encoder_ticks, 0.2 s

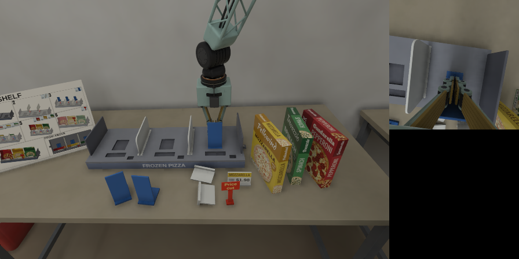R joints 51 43 105 -1 32 38, 503 -596 69, -1 0 -100, -100 -3 1, 2. Torso joints 130. Base. Camera 494 153 625, 10 -82 -57, -100 -8 -6
2633,2536,3246,2040,2413,2475,2,130,0,0,2048

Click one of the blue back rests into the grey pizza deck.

2633,2534,3246,2040,2414,2475,24,130,0,0,2048
